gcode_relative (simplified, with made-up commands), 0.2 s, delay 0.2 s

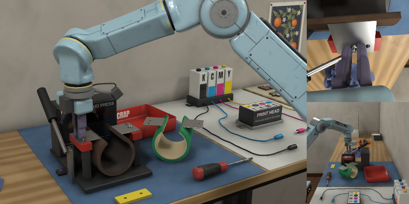R 466 458 126, 0 0 -100, -99 -17 0, 10. Camera -409 760 497, 83 -47 -31, -49 -87 0

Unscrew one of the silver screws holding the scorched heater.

G91 G1 X2.0 Y-1.5 Z0.0 A0.1 B0.2 C22.8 S0.0
